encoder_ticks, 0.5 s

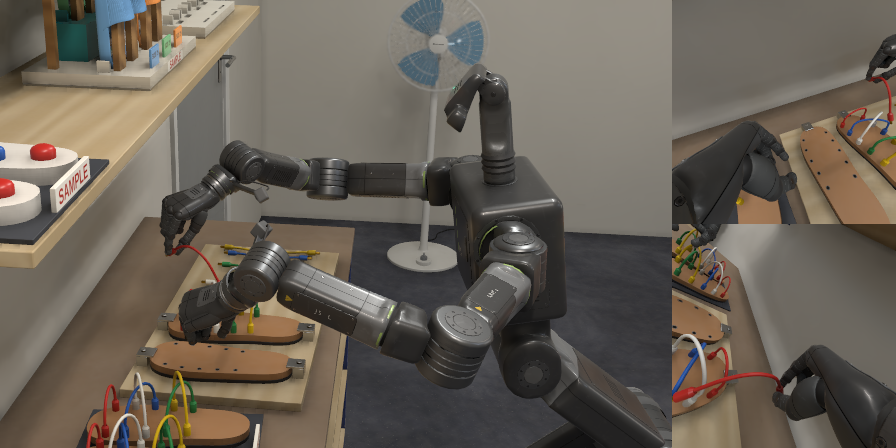R joints 91 22 -63 79 58 -58 9, 683 -20 155, 36 7 -93, 68 66 32, 1, tips 16 36 124, 16 58 126, 7 45 63, -10 43 56, -22 42 51. L joints 95 64 -69 83 104 -65 18, 585 320 152, -7 -47 -88, -99 15 0, 10, tips 15 -29 124, 15 -64 126, 6 -44 74, -10 -40 66, -21 -39 60. Torso joints 191. Base. Camera 469 1746 911, -6 -93 -37, -100 5 3
3080,2298,1331,2949,2703,1383,2146,1,16,36,124,16,58,126,7,45,63,-10,43,56,-22,42,51,3132,2777,1257,2994,3227,1309,2250,10,15,-29,124,15,-64,126,6,-44,74,-10,-40,66,-21,-39,60,191,0,0,2048

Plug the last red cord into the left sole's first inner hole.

3116,2231,1343,2933,2638,1281,2430,0,18,46,121,17,47,122,7,45,63,-10,42,56,-21,41,51,3130,2777,1257,2993,3227,1311,2249,10,15,-30,124,15,-65,125,6,-44,75,-10,-41,66,-21,-39,60,192,0,0,2048
